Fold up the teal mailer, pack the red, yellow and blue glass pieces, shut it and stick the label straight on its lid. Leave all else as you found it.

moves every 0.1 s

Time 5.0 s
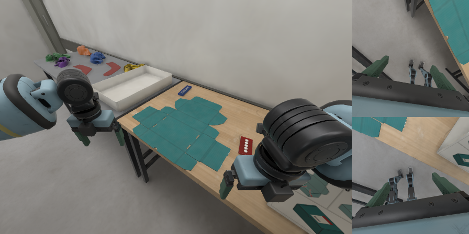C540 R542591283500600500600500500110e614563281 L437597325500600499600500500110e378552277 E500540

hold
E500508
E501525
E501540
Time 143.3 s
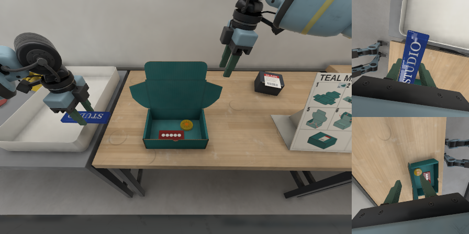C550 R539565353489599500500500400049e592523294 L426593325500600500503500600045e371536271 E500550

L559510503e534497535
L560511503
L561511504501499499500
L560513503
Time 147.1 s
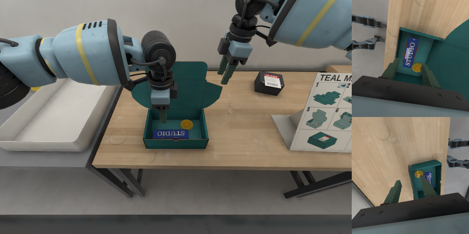C550 R540572354489599500500500400049e593527294 L487590329501600500499500600058e417533300 E500550

L476453507e480479491
L472456511e482481491
L469462517e483485492
L466470523499500499496e485490492
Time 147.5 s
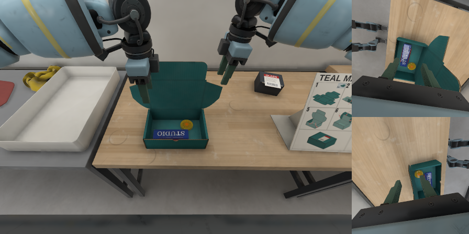C550 R540573354489599500500500400049e593527294 L475572335502600500499500600057e409525296 E500550

L465481531499500498500
L465493536500500497496
L467507538500500495500
L471514537500500494500
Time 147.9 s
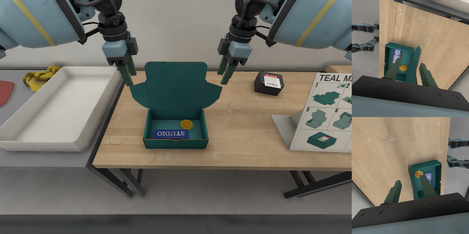C550 R540573354489599500500500400049e593527294 L460571350508600499499501600050e404526294 E500550

L483511523501500496500
L495504508
hold
hold
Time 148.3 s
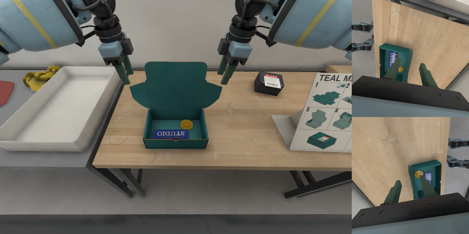C550 R540573354489599500500500400049e593527294 L457573354510599500499500600050e403529295 E500550

hold
hold
R500512505497500500500 L501511505497500500500
R500523508495500500500 L502522508494501500500
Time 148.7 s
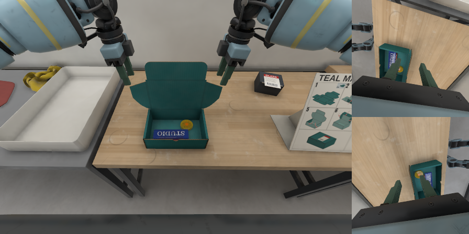C550 R540576356489599497500497400049e592528295 L457576356510599498500502600050e405530296 E500550

R499530506496500500500 L503530506495501500500
R498528502 L503528502
R498517498 L502517499
R499505498500500500500 L501505499
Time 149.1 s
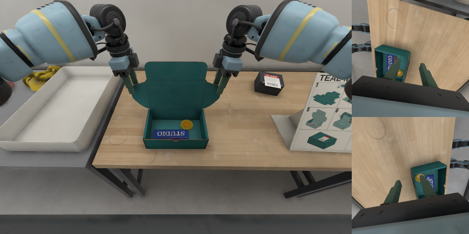C550 R539585356489599495500495400049e590533297 L458585356510599495500505600050e407535297 E500550

hold
R500501500500500500494 L500501500500500500494
hold
R500500500500500500494 L500500500500500500494
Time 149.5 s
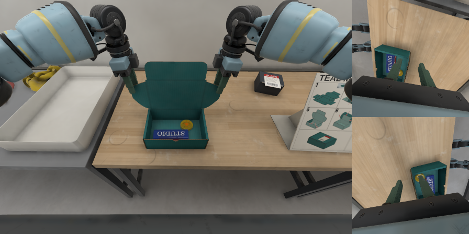C550 R539585356489599495500495400039e590534297 L458586356510599495500505600038e407536297 E500550

hold
R500500500500500500494 L500499500500500500494
hold
R500500500500500500494 L500500500500500500494
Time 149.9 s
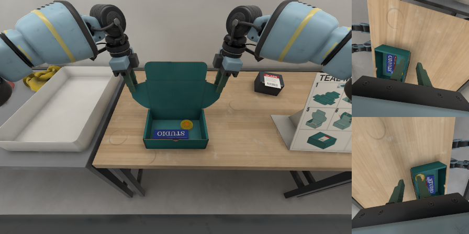C550 R539585356489599495499495400027e590534297 L458585356510599495500505600027e407535297 E500550

hold
R500499500500500500494 L500500500500500500494
hold
R499500500500500500494 L500500500500500500494
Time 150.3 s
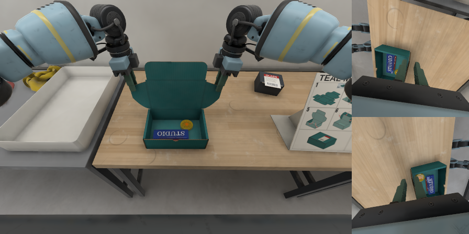C550 R539585356489599495499495400015e590533297 L458586356510599495500505600015e407535297 E500550

hold
R500500500500500500495 L500500500500500500495
hold
R500500500500500500497 L500500500500500500497
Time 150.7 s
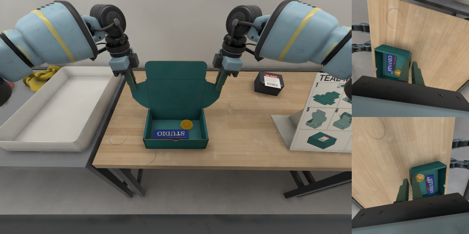C550 R539585356489599495500495400004e590533297 L458586356510599495500505600003e407535297 E500550

hold
R500500500500500500497 L500500500500500500497
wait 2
L500500500500500500504
hold
R500500501500501500504
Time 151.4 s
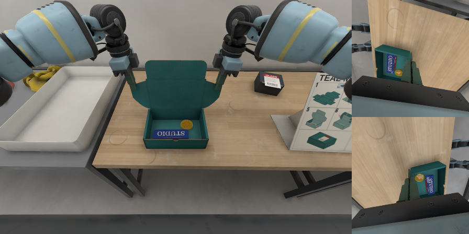C550 R539585356489599495499495400002e590533297 L458586356510599494500506600002e407535297 E500550

hold
hold
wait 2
R500500494503508500500 L500500494503492500500
R500500488506517499500 L501500488506483500500
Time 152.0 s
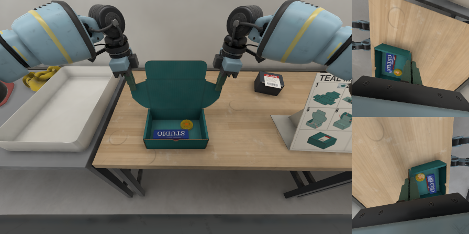C550 R539585354490599499491498400002e591533296 L458585354510599498492503600002e406535296 E500550

R499500487504520499500 L501500487505480500500
R499500490501520500500 L502501490501480500500e490496495
R498500493500520500500 L503501493500480500500e494493496
R497500493499521500500 L503501493500479500500e495496497
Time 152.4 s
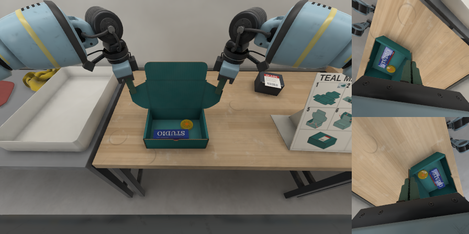C550 R538585350490599504462500407002e597532293 L459585350509599504463500593002e400533294 E500550

R496500493500521500500 L504501493500479500500e497497498
R496500493500521500500 L504501493500480500500
R495500493500520500500 L505501493500480500500
R495500494499520500500 L506501494500479500500
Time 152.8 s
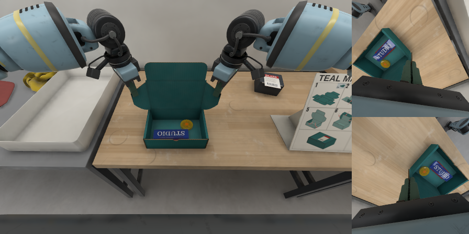C550 R536585347492599507436500423002e598530293 L461586347508599507437500578002e398532293 E500550

R494500494499520500500e496493501 L506501494500479500500
R494500494500521500500 L506501495500480500500
R493501495500521500500 L507501495500480500500
R493500495499520500500 L507501496500480500500
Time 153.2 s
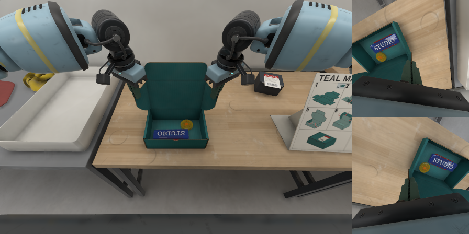C550 R533585345494599509416500446002e597528293 L464586344506599509417500555002e399531293 E500550

R492500496499520500500 L508501496500479500500
R492501497499520500500 L508501497500479500500
R492501497500520500500 L508501498500480500500
R491501497500520500500 L508501498500480500500
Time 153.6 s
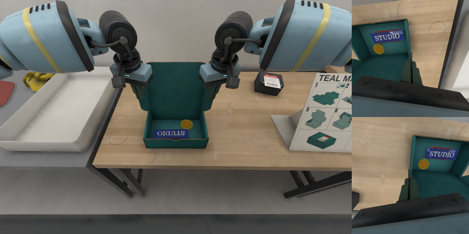C550 R530585343497599510404500473002e595527294 L467586343503599510404500528002e402530294 E500550

R491501498500520500500 L508501499500480500500
R491501499499520500500 L508501499500480500500
R491501500499520500500 L508501500500480500500e510494503
R492501499501519500500e490495503 L508501500502481500500
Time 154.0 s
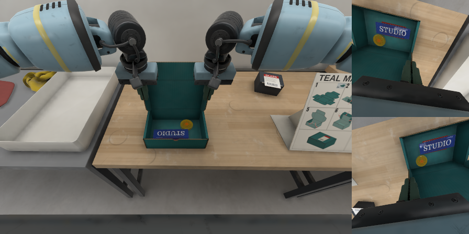C550 R526585342500599511400500503002e591525295 L471585342500599510400500499002e406528295 E500550

R495505494507512500500e501491497 L505505495508487500500
R498508488514504500500e512492493 L501508489515495500500
R500510484517500500500 L499511484518499500500
R501511485516500500500 L499511486517500500500
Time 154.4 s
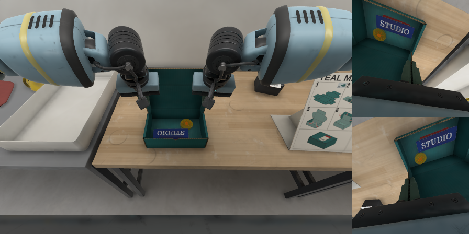C550 R525588337501595532400498509002e594522293 L472588337499595531400502491002e402526293 E500550

R501513487517500500500 L499513487518500500500
R501514487517500500500 L499513488518500500500
R501515488517501499500 L499514488517500500500
R501515488516501500500e498504503 L499514488517499500500e501507502
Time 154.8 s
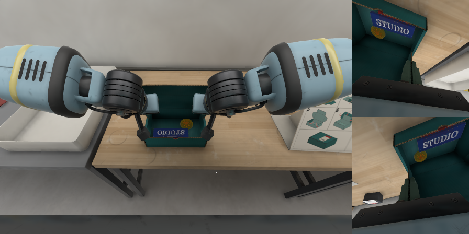C550 R525593332502583556400496508002e597523292 L472594331499583556400504493002e398528292 E500550

R501516489516500500500e495510505 L499515489517499500500e505511504
R501517490516501500500e492516508 L500516491517499500500e506514506
R501518491517501500500 L500517492517500500500
R500516493515501500522 L500515493515500500500
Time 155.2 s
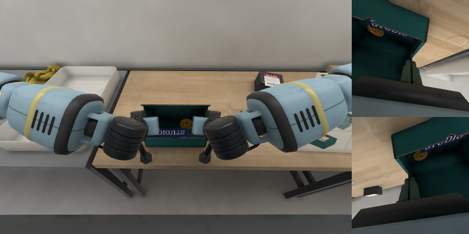C550 R525600327501566575400494507002e593529294 L472601327499566575400506494002e401535294 E500550

R500511495509500500500 L500509495509499500500
R500504498503500500500 L500503498
L500501500500500500500
R499498498 L500501500
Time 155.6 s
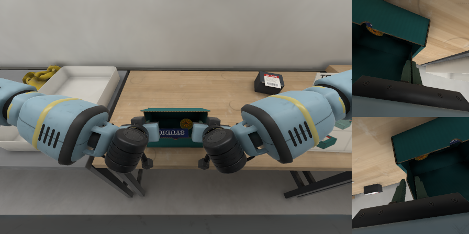C550 R525602327502561579400494507024e591533296 L472602327499562579400506494002e402538295 E500550

R499489487
R502482476499500502500e505487497
R514487481493498509500e535489482 Le501500500
R526496491486497517505e566495463
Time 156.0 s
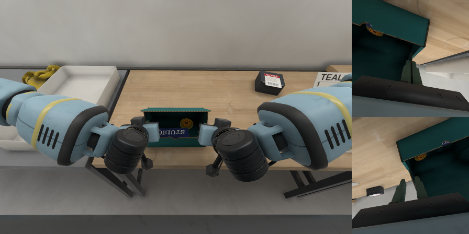C550 R529596319494567574401486506025e598530293 L472602326499562579400506494002e403539295 E500550

R525499497483496521500
R516501496482495522500
R506496498483495523500
R501497498483496523505e531504466
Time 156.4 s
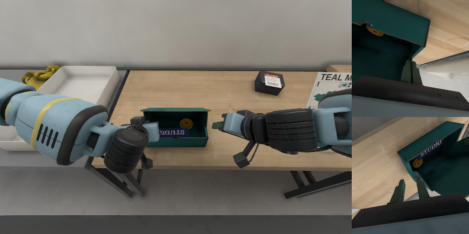C550 R535596318466577554411455507034e623531273 L472602326499562579400506494002e402538295 E500550

R498495499483496522500
R498494500484495522500
R499494500485496521500
R499492502486497519500e509512488
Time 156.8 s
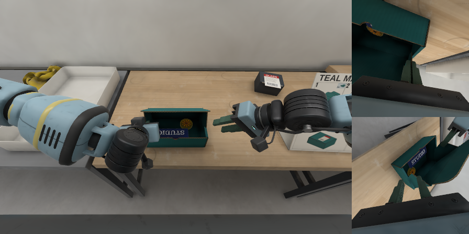C550 R534594318440572534428432516034e631533264 L472603327499562579400506494002e402538295 E500550

R498491502486496518505e508522491
R498491501485496519500e507531492
R498490500485496520500e505534493
R498489501484495521500
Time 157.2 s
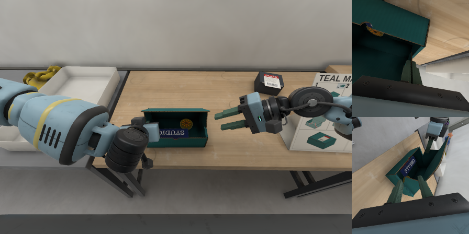C550 R534590319420558516448420529039e634544260 L472603327499562579400506494002e402538295 E500550

R499489501484495522505
R499486502483495523500
R499486502483496523500
R499486502483496524500
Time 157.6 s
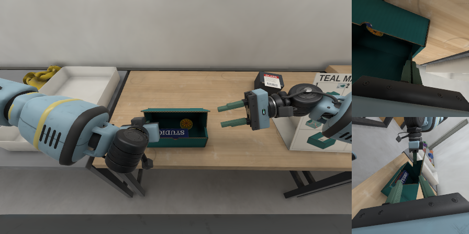C550 R534584320404530499473416547044e633554261 L472603327499562579400506494002e402538295 E500550

R499487502483495524505
R500489501483495523500
R498490500483496522500
R485491498487497517500
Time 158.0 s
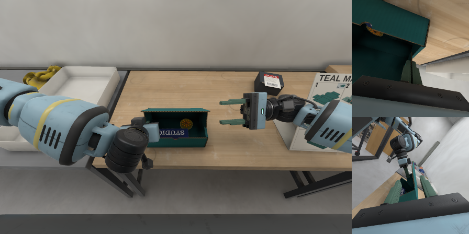C550 R533580320401495489497425566049e629564263 L472603327499562579400506494002e402538295 E500550

R470491497492498511500
R463493496496499505500
R465495495499499501494e489503514
R479497497500500500500
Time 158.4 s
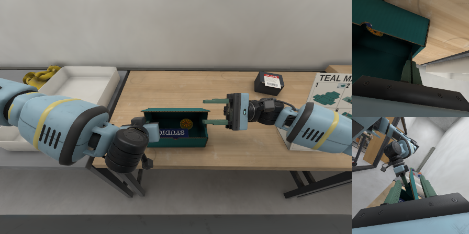C550 R518576318402488488500428569043e624568269 L472603327499562579400506494002e403538295 E500550

R492499499
R500501500500500500494
hold
R500500500500500500494
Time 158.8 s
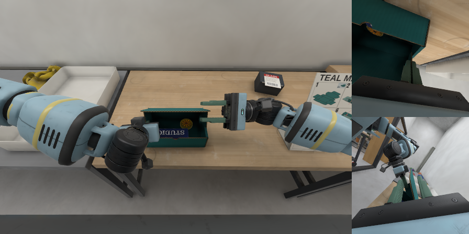C550 R518577318401488488500428569031e623568270 L472602327499562579400506494002e402538295 E500550

R500500500
R500500500500500500494
hold
R500500500500500500494
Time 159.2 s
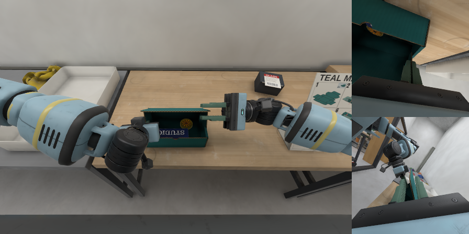C550 R518577318401488488501428569019e623569270 L472602327499562579400506494002e402538295 E500550

hold
R500500500500500500494
hold
R500500500500500500496
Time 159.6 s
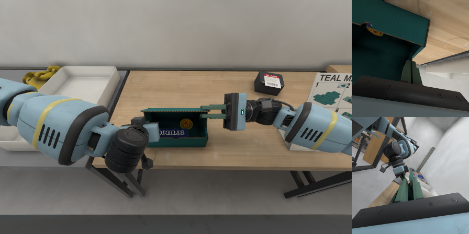C550 R518577318401488488501428569008e623569270 L472602327499562579400506494002e402538295 E500550

hold
R500500501500500500497
hold
R501501500500500499497
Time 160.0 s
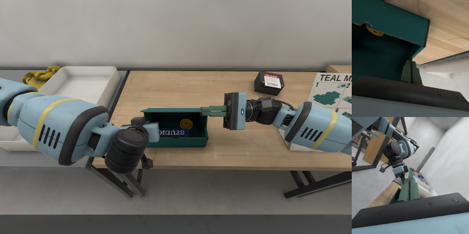C550 R518576318402488488500428569003e623568270 L472603327499562579400506494002e403538295 E500550

hold
hold
R500501500499501500504
hold
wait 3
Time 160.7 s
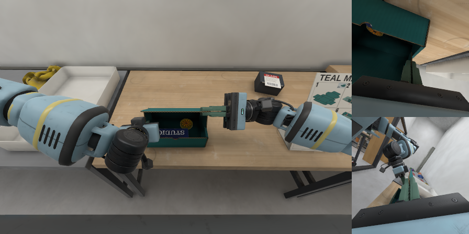C550 R517576318401488488501428569002e623568270 L472603327499562579400506494002e402538295 E500550

L499500503500500500522
L499498503
L499488489
R501502500501500500500 L497479477499500500507e496487497
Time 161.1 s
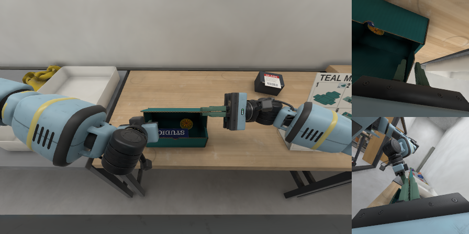C550 R517576318401488488501428569002e623568269 L471599324499562579400506494027e402537295 E500550

R500505499509500500500 L480481493498504502500e472481484
R499509499518500500500 L463487518496509504505e450477468
R499512498522500500500 L455488531493513507500
R499512496523500500500 L460483530492517509507
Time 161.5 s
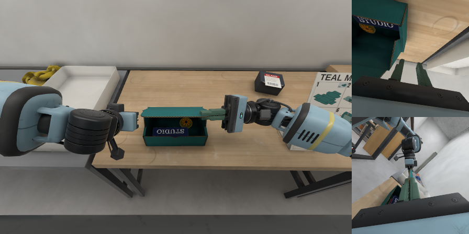C550 R517580317402491485500413549002e623570269 L456592330506567574400498509039e385528283 E500550

R500510496524501500500 L478479518491520509500
R500512496524501500500 L495481505490522510507e488475479
R500512496524501500500 L506483497489524512500
R500512497523501499500 L512484493489524512507e505483497
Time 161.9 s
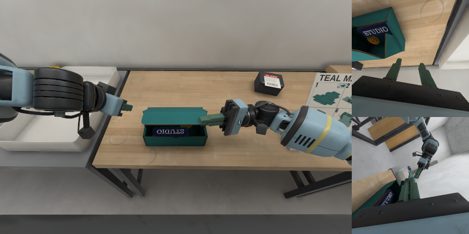C550 R517585315402497483500401517002e622573268 L454584333517579559410487542053e377518273 E500550

R500513498523501499500 L516486491489524512500e507488502
R500513500524501500500 L518485490489524512507
R500512501524501500500 L519487490489524512500
R500512502523501500500 L521490491489524512507
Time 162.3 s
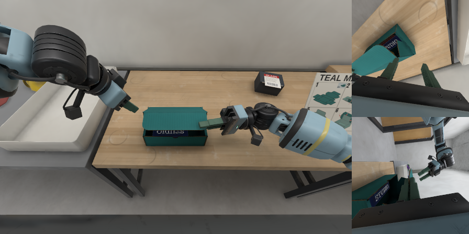C550 R517590314402503483500402482002e622576267 L462578329519590539433483573067e382512275 E500550

R500512502523501500500 L524495494489524511500
R500512503523501500500e500503498 L528500495489524511507
R500512503523501500500 L534504497489524512500
R500511504523501500500 L540505499489523512506
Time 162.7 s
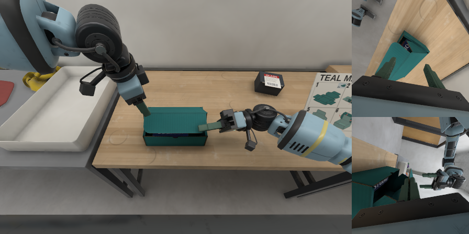C550 R517595315402509485500413450002e621577267 L476578327513598517466488593080e397510284 E500550

R500511505523501500500 L547507500490521510500
R500509506521501500500 L552509500492519509505e562505524
R500506504513501500500 L554512500493517508500e566508520
L551516502493516507500
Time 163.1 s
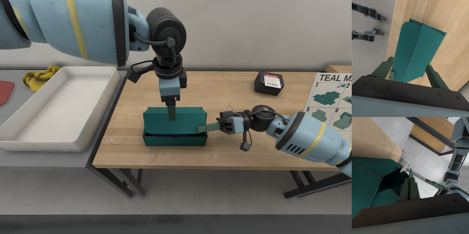C550 R517598317402512488500428431002e620580266 L498583327503600502494498600085e423512295 E500550

L532527505496510505500
L511535508499503502500
L499524506
hold
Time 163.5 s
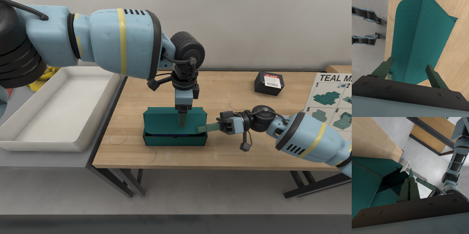C550 R517598317402512488500428431002e620580266 L503593329500600500500500600085e435521299 E500550

L499500501
R500500500501500500500
hold
hold
R500500500500500500514
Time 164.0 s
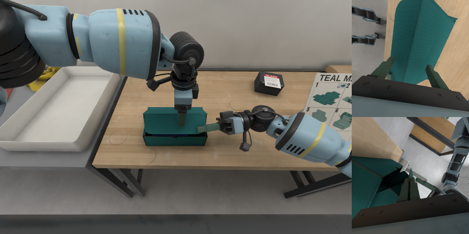C550 R517598317402512488500428431005e620580266 L503593329500600500500500600085e435521299 E500550

hold
hold
hold
R504501501
R520499503
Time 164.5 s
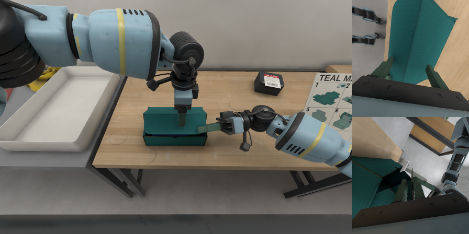C550 R517598317402512487500428431017e620580266 L503593329500600500500500600085e435521299 E500550

R536496505
R540495505
R534496508502500500497
R522498525508497497500
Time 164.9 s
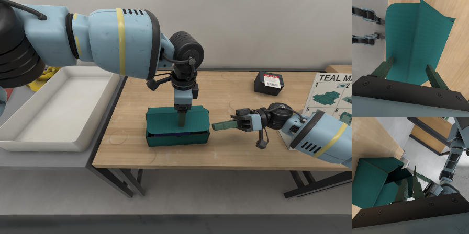C550 R532597320401512488499428430013e625577261 L503593329500600500500500600085e434521299 E500550

R512501542515495493496
R504503542520493490500e478490534
R500505533523492488500
R498505528524492488500
